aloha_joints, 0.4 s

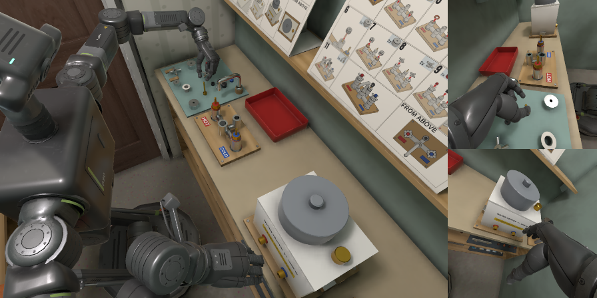R joints 88 82 -58 138 -102 87 -125, 362 -292 237, 0 0 -100, 100 0 0, 96, tips 15 -12 123, 21 106 124, 4 106 125, -13 107 122, -28 104 102. L joints 87 81 -91 71 136 -80 -50, 398 470 108, -33 -33 -89, -73 68 2, 10, tips 15 -28 124, 15 -64 125, 6 -44 74, -10 -41 66, -22 -39 60. Torso joints 255. Base. Camera 347 -406 834, 8 56 -82, 99 -17 -2
[1.511, 1.408, -1.592, 1.239, 2.374, -1.400, -0.881, 0.11, 0.015, -0.028, 0.124, 0.015, -0.064, 0.125, 0.006, -0.044, 0.074, -0.010, -0.041, 0.066, -0.022, -0.039, 0.060, 1.540, 1.429, -1.019, 2.414, -1.776, 1.516, -2.177, 1.00, 0.015, -0.012, 0.123, 0.021, 0.106, 0.124, 0.004, 0.106, 0.125, -0.013, 0.107, 0.122, -0.028, 0.104, 0.102, 0.255, 0.000, 0.000, 0.000]

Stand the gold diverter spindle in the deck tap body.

[1.529, 1.569, -1.563, 1.555, 2.173, -1.127, -0.827, 0.10, 0.015, -0.030, 0.124, 0.015, -0.064, 0.125, 0.006, -0.044, 0.074, -0.010, -0.041, 0.065, -0.022, -0.039, 0.060, 1.540, 1.429, -1.019, 2.414, -1.776, 1.516, -2.177, 1.00, 0.015, -0.012, 0.123, 0.021, 0.106, 0.124, 0.004, 0.106, 0.125, -0.013, 0.107, 0.122, -0.028, 0.104, 0.102, 0.255, 0.000, 0.000, 0.000]
